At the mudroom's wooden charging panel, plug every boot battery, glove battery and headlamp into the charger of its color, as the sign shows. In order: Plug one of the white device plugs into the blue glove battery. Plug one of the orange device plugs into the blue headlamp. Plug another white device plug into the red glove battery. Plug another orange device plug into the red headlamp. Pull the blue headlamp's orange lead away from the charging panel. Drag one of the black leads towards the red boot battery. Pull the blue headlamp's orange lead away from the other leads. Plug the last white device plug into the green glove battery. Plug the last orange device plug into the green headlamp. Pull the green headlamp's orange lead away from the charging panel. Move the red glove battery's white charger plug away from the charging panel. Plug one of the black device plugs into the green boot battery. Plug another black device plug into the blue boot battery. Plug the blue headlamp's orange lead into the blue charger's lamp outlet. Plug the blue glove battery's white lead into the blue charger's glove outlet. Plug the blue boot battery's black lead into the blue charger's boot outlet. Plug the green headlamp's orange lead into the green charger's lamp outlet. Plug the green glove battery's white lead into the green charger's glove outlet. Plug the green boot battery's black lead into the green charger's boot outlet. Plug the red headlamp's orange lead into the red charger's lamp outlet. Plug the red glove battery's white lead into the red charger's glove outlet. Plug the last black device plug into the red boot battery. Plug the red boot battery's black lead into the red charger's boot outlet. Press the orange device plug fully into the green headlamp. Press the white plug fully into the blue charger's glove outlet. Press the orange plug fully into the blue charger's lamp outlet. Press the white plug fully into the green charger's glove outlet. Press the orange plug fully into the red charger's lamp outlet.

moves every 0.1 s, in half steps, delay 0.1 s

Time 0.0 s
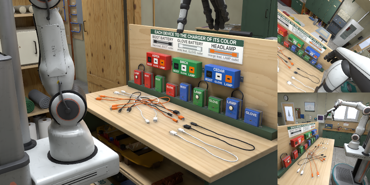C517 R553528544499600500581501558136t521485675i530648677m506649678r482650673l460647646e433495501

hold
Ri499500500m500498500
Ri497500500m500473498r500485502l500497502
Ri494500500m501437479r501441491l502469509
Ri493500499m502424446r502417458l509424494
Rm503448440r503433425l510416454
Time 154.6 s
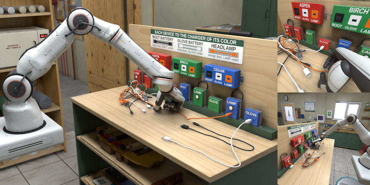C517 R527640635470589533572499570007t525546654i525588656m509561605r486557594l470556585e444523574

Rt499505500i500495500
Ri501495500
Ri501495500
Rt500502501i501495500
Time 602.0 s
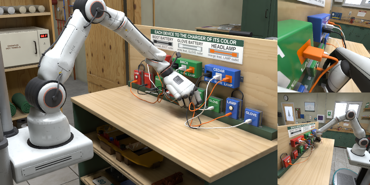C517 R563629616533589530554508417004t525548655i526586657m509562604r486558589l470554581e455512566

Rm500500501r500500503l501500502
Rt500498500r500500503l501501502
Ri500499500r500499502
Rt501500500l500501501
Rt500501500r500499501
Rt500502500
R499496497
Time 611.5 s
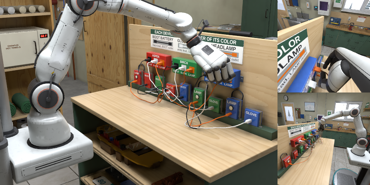C517 R587590580532590531555509417002t525549655i525584657m509562605r486557594l470556585e452504546

hold
hold
hold
Rt500502500i501497500
Rt500504500i501495500
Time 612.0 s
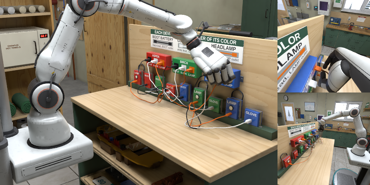C517 R587591580533589531555509417002t525549655i525584657m509562605r486557594l470556585e452504546

Rt500504500i501495500
Rt500504500i500495500
Rt500504500i500495500
Rt499504500i500495500
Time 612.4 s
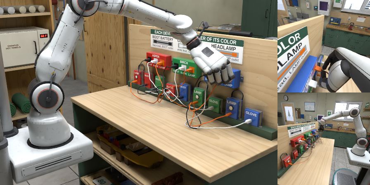C517 R587591580533589531555509417000t525554655i526578657m509562605r486557594l470556585e452504546

Rt500504499i500499499
R501498498t500505499
R506498499t500504497i501494497m500500499r500500499l501500499
R506498499m500500497r500500498l501500497
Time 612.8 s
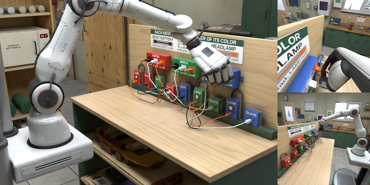C517 R587591580533589531555509417000t524557655i526578657m509562605r486557594l470556585e452504547

R503498502r500501497
R504498505m500500498
R506498506l500500499
R507498507r500500499
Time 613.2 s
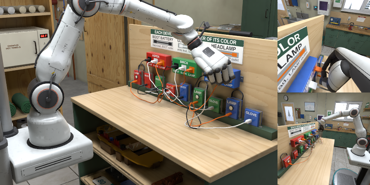C517 R588591579533589531554509416000t523555655i526576657m509562602r486558591l470556582e453504547

R509496508
hold
hold
R510494509
R509492511
